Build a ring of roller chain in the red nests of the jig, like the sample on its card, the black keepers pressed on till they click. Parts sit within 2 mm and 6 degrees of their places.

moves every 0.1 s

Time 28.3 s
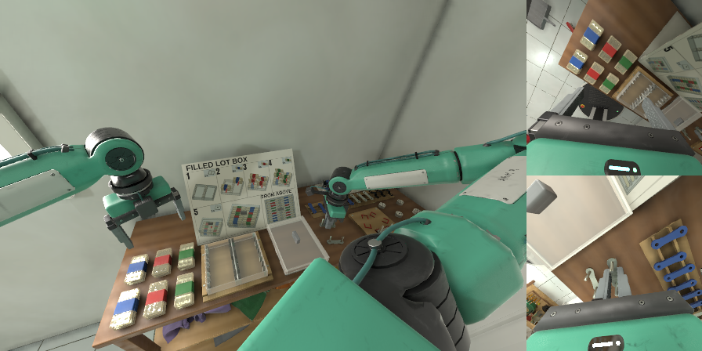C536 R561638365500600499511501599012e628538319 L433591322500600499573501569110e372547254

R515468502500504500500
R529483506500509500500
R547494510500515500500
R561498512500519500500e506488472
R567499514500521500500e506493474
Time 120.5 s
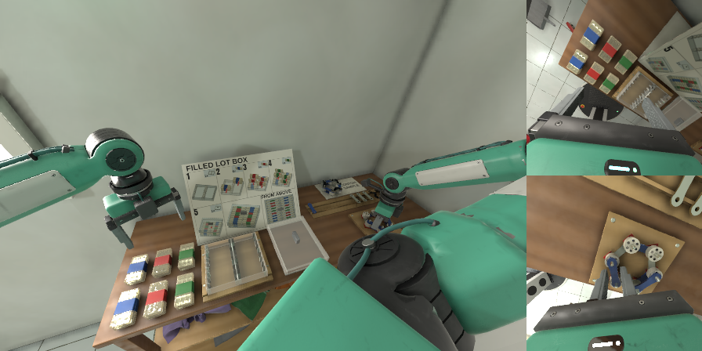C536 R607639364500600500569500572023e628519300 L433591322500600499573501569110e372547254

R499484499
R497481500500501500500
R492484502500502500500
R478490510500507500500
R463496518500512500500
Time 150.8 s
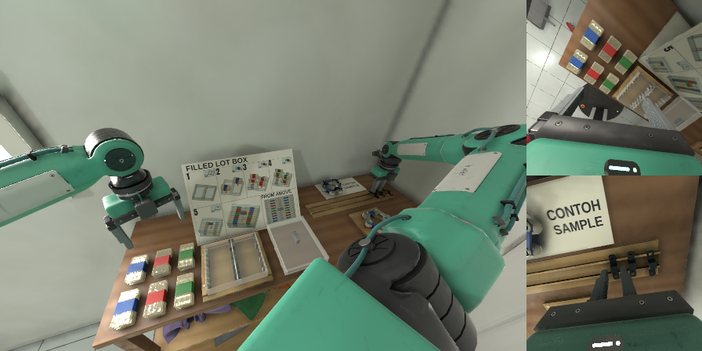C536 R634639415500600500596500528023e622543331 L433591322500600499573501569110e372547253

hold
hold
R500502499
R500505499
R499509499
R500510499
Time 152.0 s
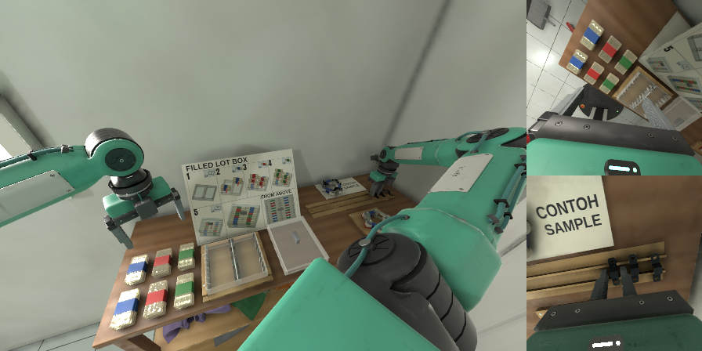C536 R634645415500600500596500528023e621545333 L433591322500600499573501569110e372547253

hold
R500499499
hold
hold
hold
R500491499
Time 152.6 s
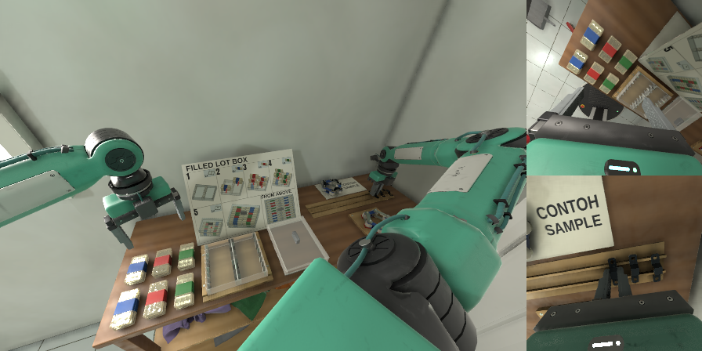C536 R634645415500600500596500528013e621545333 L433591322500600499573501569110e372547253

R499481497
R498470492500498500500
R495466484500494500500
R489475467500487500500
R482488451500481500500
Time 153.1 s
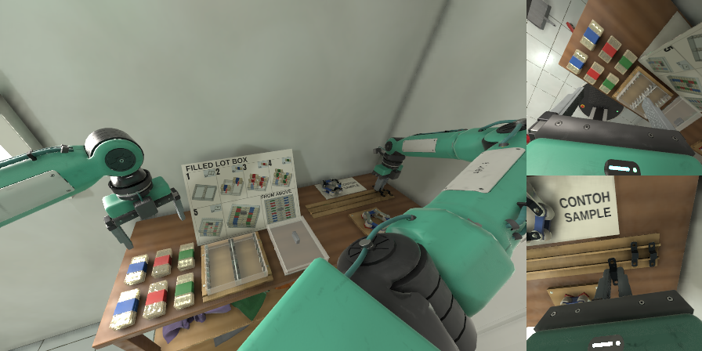C536 R632632409500600500593499537013e624536324 L433591322500600499573501569110e372547253

R479497440500477500500
R478499438499476501500
R481500446499479501500
R485501458499483501500
R490503474499489500500
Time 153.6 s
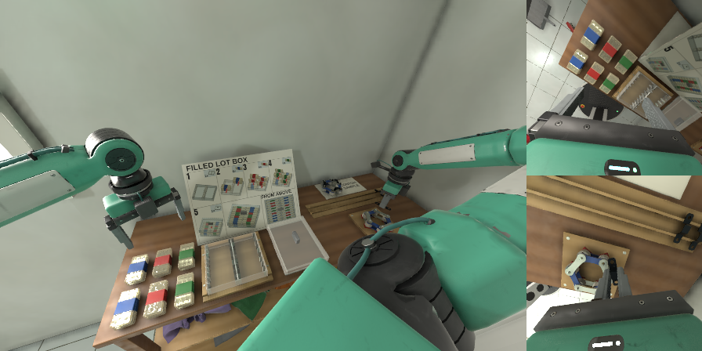C536 R622632382500600500572500569013e628523305 L433591322500600499573501569110e372547254

R495504486500495500500
R498503494
hold
hold
R500499499
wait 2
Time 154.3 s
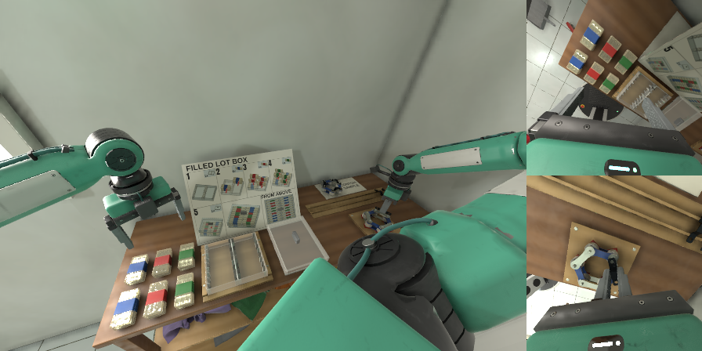C536 R620633378500600500569500572013e628522303 L433591322500600499573501569110e372547254

R500502499499500500500
R500504499
R500506499
R500505499
R500506499
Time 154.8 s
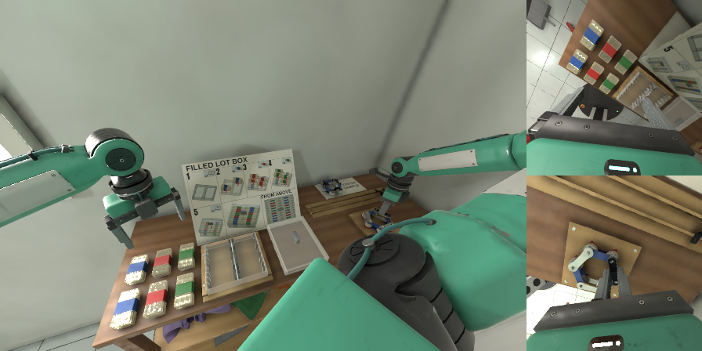C536 R620636378500600499569501572013e628523305 L433591322500600499573501569110e372547254

R500506499
R500508499
R500511499
R500512499
hold
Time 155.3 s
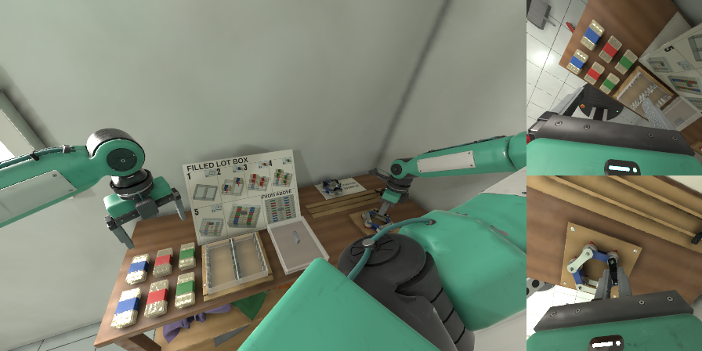C536 R621637379500600500569500572013e629524307 L433591323500600499573500569110e373547255

R500508499
R500505499
R500502499
R500499498
R500498498
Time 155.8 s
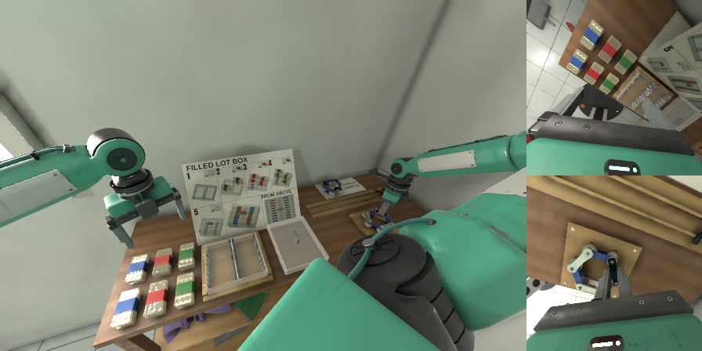C536 R620637378500600499569501572013e628524305 L433591322500600499573501569110e372547254

R500497498
hold
hold
hold
R500499499
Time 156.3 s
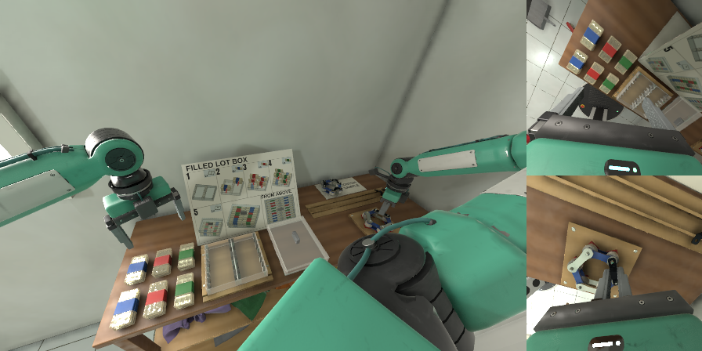C536 R620636378500600499569501572013e628523305 L433591322500600499573501569110e372547253

R500500499500500500511
hold
R500500498
hold
hold
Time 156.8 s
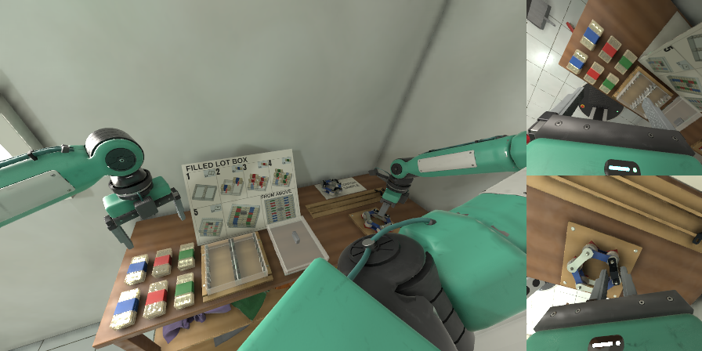C536 R620637378500600499569501572024e628523305 L433591322500600499573501569110e372547254

R500499499
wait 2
R500493499
R500486500
R502484503500501500500
R506487508500503500500
R514493523500509500500
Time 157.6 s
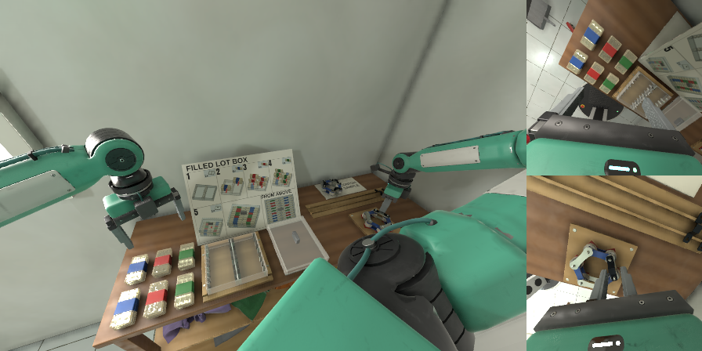C536 R622632380500600499571501571024e628522304 L433591322500600499573501569110e372547254

R522497538500514500500
R527499549501518500500
R530500552501520500500
R530500552501520499500
R528502548501519499500
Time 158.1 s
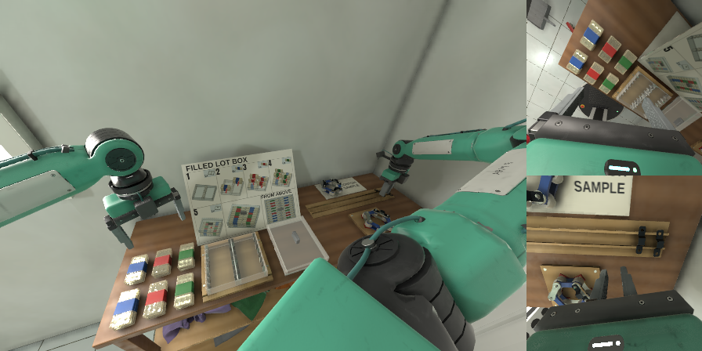C536 R635632404500600499589501546024e626535321 L433591322500600499573501569110e372547253

R523508539501515499500
R517513529501511499500
R510513517501507499500
R505511507
R502507501
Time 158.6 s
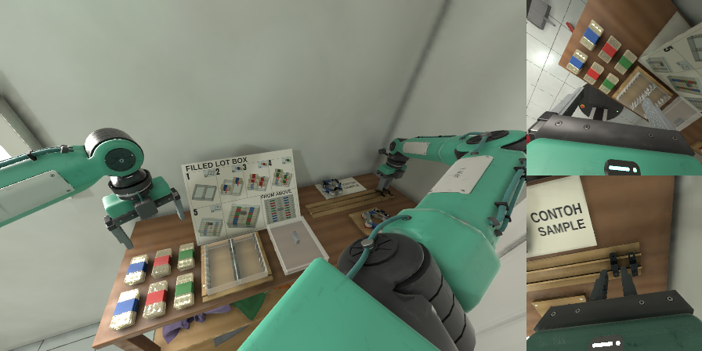C536 R643638418500600500596500529024e621547333 L433591322500600499573501569110e372547253

R500503499
R500500499500500500500
hold
hold
hold
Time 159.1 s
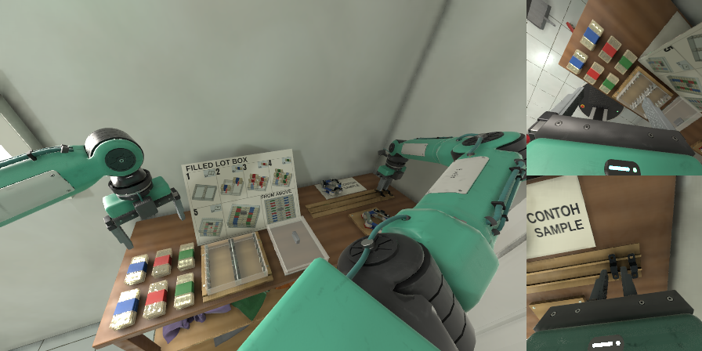C536 R643639418500600500596500529024e621548334 L433591322500600499573501569110e372547253

R500502499
R500505499
R499509499
R500510499
R500508499
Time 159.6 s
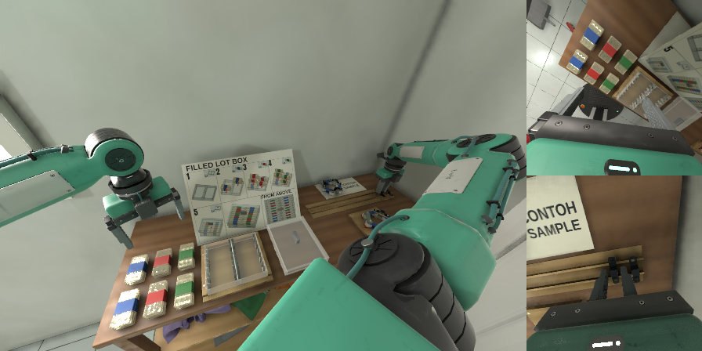C536 R643643418500600500596500529024e620549335 L433591322500600499573501569110e372547253

R500505499
hold
hold
R500499498500500500476
hold
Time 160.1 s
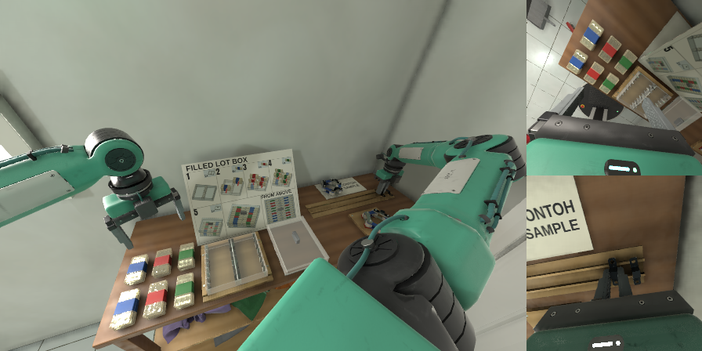C536 R643645418500600500596500529013e620550336 L433591322500600499573501569110e372547253

hold
hold
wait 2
R499490499
R499480498500501500500
R495469492501502500500
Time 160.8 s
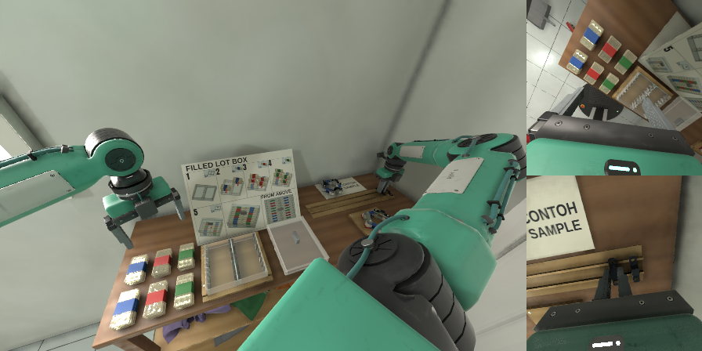C536 R643641418500600500596500529013e620549334 L433591322500600499573501569110e372547253

R489466484501505500500
R475475470500510500500
R463490456500514500500e506461471
R456498447500516501500e502458470
R454499444499518501500e499461472
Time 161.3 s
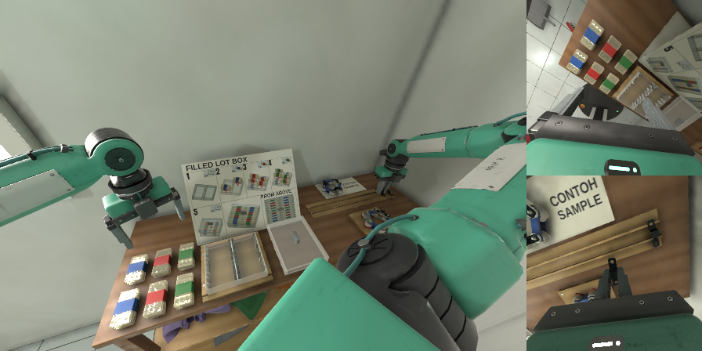C536 R629632401501600501599499510013e624529320 L433591322500600499573501569110e372547253

R453499444499518501500e496464475
R455499445500517501500e493466479
R461500452500515501500e491472485
R468501461499513501500e491479492
R479503475499509501500
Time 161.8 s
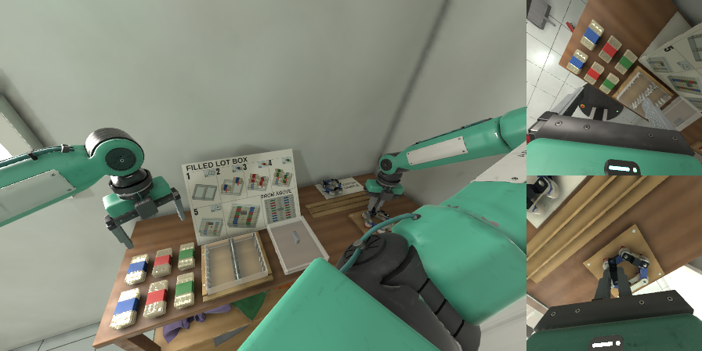C536 R608632376501600500598499481013e620512310 L433591322500600499573501569110e372547254

R490504487
R496503495
R499501498
hold
hold
hold
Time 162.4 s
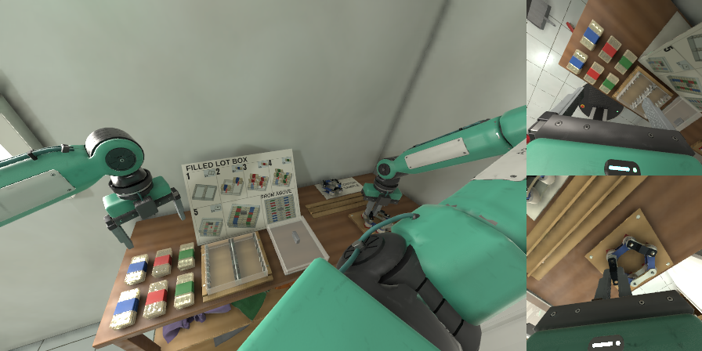C536 R605633373500600500598500478013e620511309 L433591322500600499573501569110e372547254

hold
R500502499
R500505499
R500506499
R500506499
R500506499
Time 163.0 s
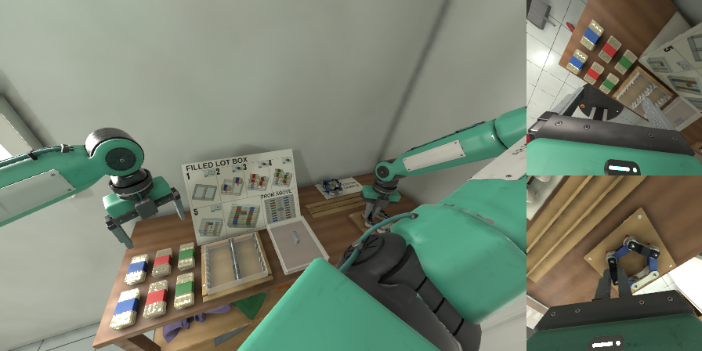C536 R605636373500600499598500478013e620512311 L433591322500600499573501569110e372547254

R500506499
R500508499
R500511499
R500512499
hold
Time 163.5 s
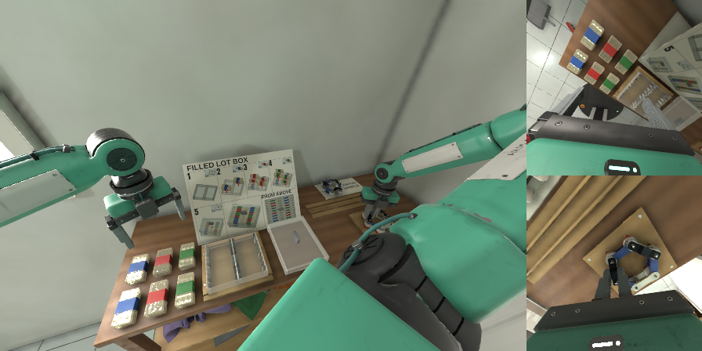C536 R605637374501600500598499478013e620513313 L433591323500600499573501569110e373547255

R500508499
R500505499
R500502499500500501500
R500499499
R500498499
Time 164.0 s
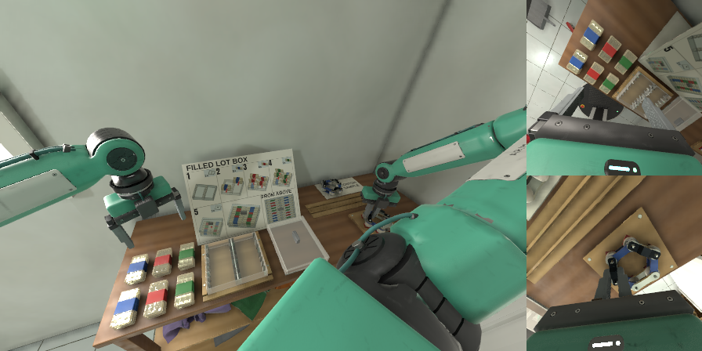C536 R605637373500600500598500478013e620513311 L433591322500600499573501569110e372547254

R500497499
hold
hold
hold
R499499498
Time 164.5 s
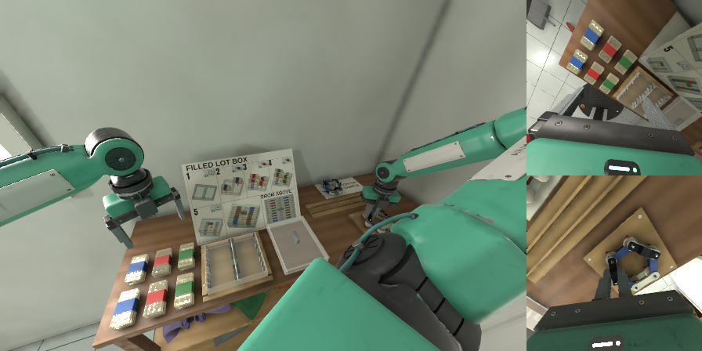C536 R605636373500600500598500478013e620513311 L433591322500600499573501569110e372547254

R499501498500500500511
hold
hold
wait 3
R500492499
R501485500
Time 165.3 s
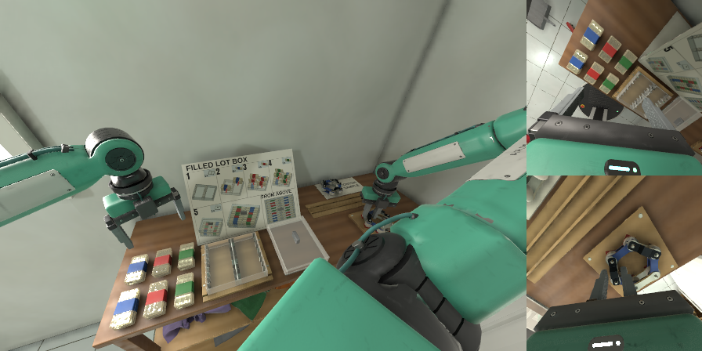C536 R605636373500600500598500478024e620512311 L433591322500600499573501569110e372547254

R505484503500499500500
R511488509500497500500
R524494522500492500500
R537498534500487500500
R545499542500485500500
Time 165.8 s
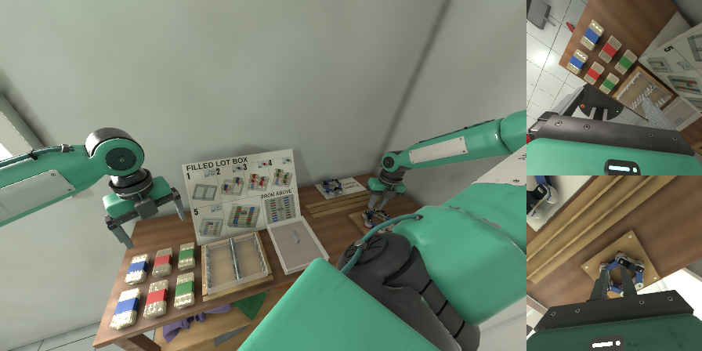C536 R614631382500600500599500489024e623517310 L433591322500600499573501569110e372547254

R548499545500484499500
R549499546501484499500
R549499546501483499500
R548500545501484499500
R546502543501485499500
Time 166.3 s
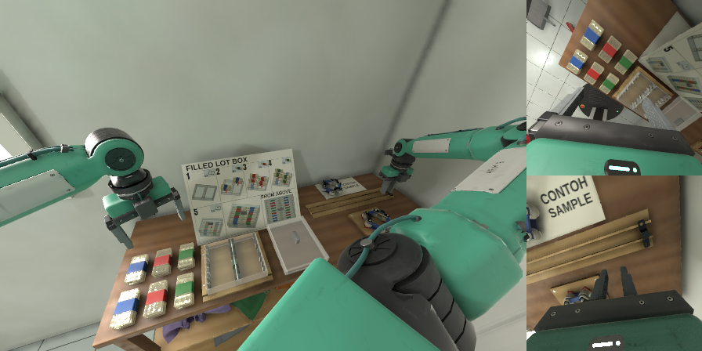C536 R639631406500600500598500518024e625536323 L433591322500600499573501569110e372547254

R539507536501487499500
R530511527500489499500
R519513516500493499500
R509513508
R504509502
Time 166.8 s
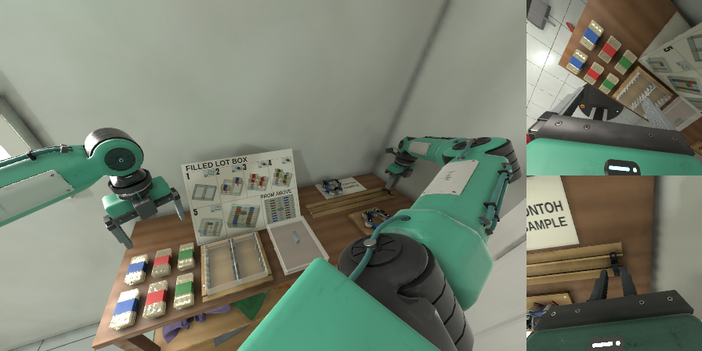C536 R653637419499600499594501534024e619552337 L433591322500600499573501569110e372547253

R501504499501500499500
hold
hold
hold
R500502499500499500500
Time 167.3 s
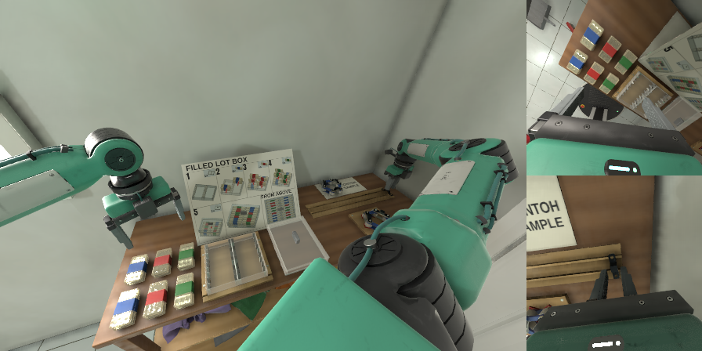C536 R653639419500600500594500534024e619553337 L433591322500600499573501569110e372547253

R500505499500498500500
R500509499
R500510498
R500508498
R500505498
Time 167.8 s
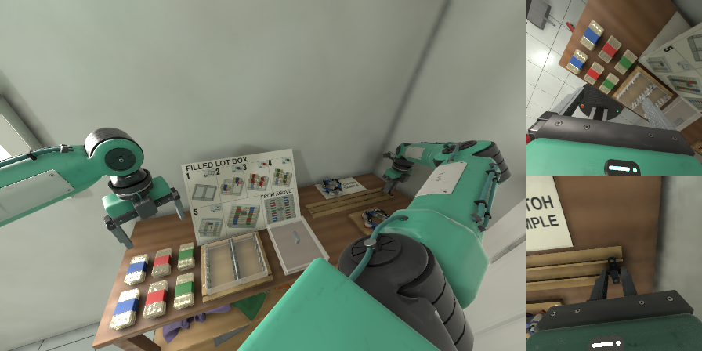C536 R653644419500600500594500535024e618555339 L433591322500600499573501569110e372547253

hold
hold
hold
R500499499500499500476
hold
hold
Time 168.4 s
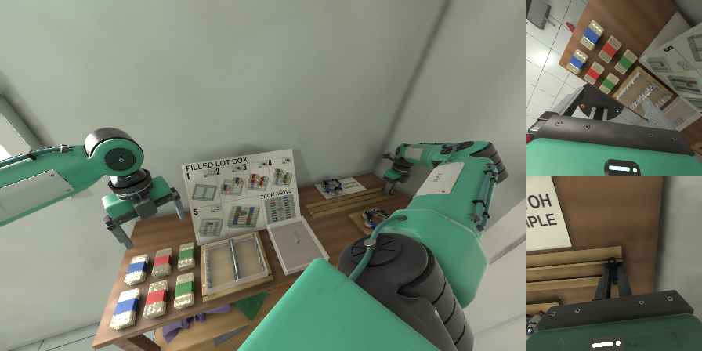C536 R653645419500600500593500536013e618555339 L433591322500600499573501569110e372547253

hold
R499498498
hold
hold
hold
R500491499
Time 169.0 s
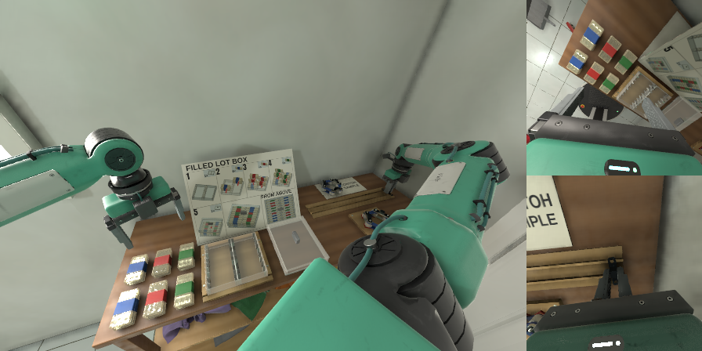C536 R653644419500600500593500536013e618555339 L433591322500600499573501569110e372547253

R499482498
R496471492500496500500
R491466483500489500500
R481474468501477500500
R472487453500467500500
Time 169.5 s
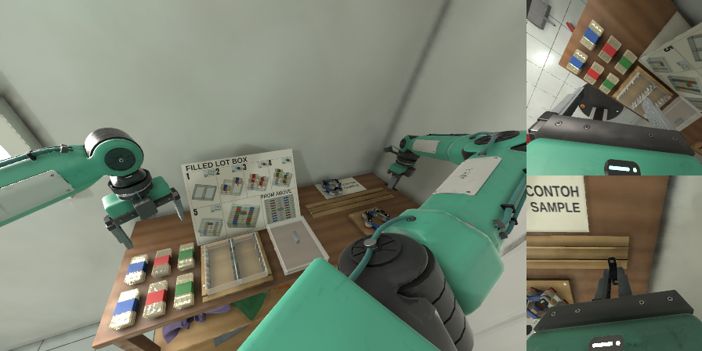C536 R649632413501600500586499551013e624544328 L433591322500600499573501569110e372547253

R466496444499460501500
R464499442499458501500e512470454
R463500441499457501500e508472457
R463500441499457501500
R464499442499457501500
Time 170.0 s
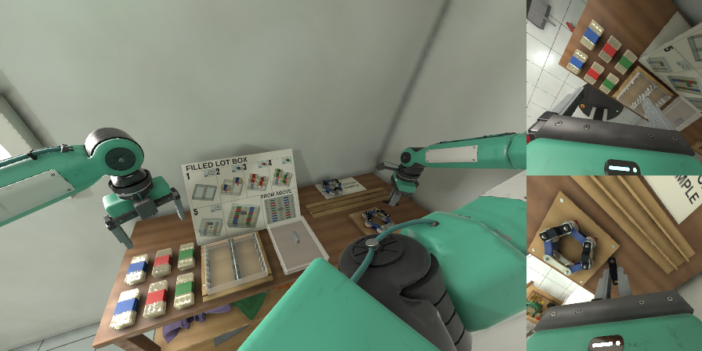C536 R631631384501600500528500596013e630527304 L433591322500600499573501569110e372547254

R466499445499459501500
R471501453500466501500
R477502464500474501500
R486503477499484500500
R494503489499492500500
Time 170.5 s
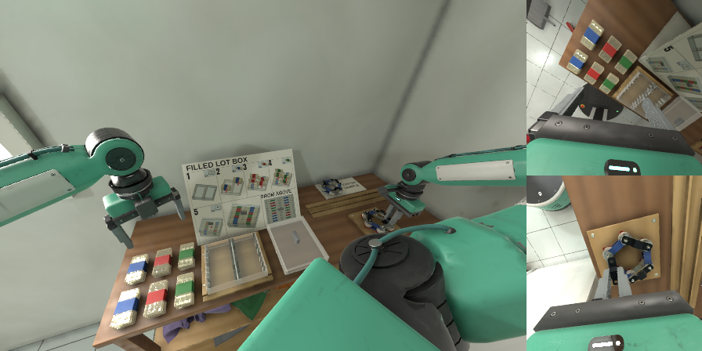C536 R617632363500600500474500597013e631521289 L433591322500600499573501569110e372547254

R498503495
R499502498
hold
hold
hold
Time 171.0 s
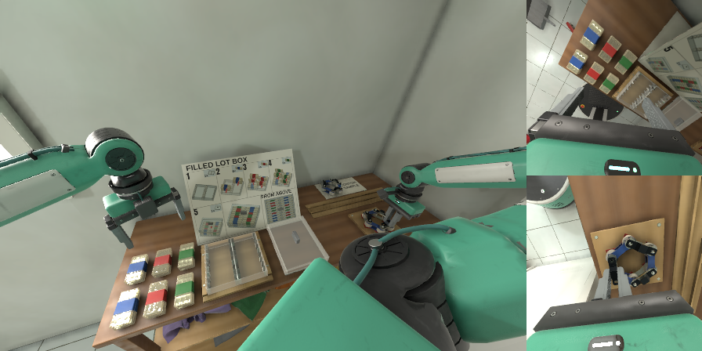C536 R617633362500600499472501596013e631522289 L433591322500600499573501569110e372547254

R501502499
R501504499501499499500
R501506499
R500505499
R500506499
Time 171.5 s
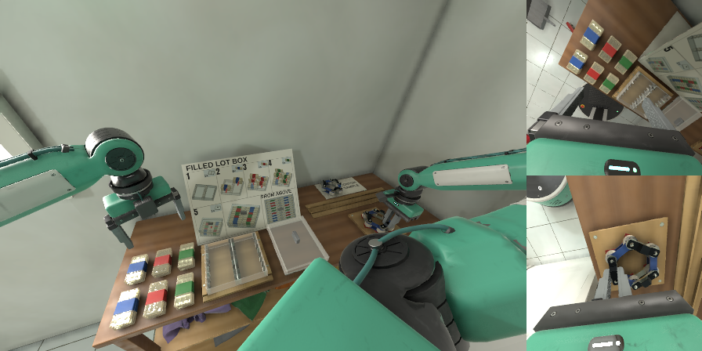C536 R617636362501600500471500596013e631522290 L433591322500600499573501569110e372547254

R500507499
R500508498
R500511499
R500512499
R500511499
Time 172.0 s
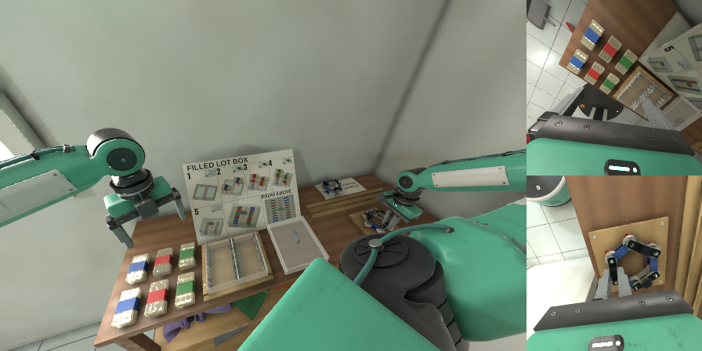C535 R618637363501600501472500596013e632523292 L433591323500600499573500569110e373547255

R500508499
R500504499
R500501499
R500498499
R500497498
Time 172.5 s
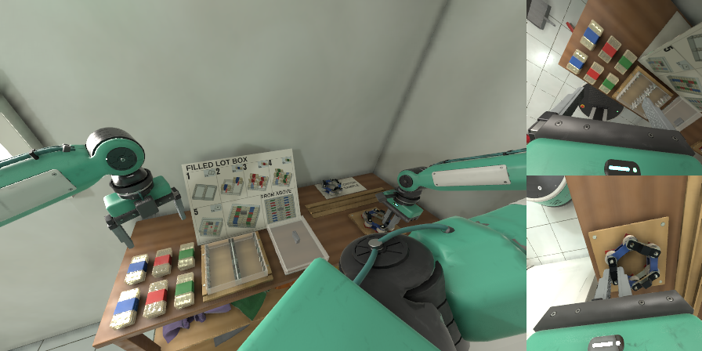C536 R617636362501600500471500596013e631523291 L433591322500600499573501569110e372547254

hold
R500496498
R500497499
hold
hold
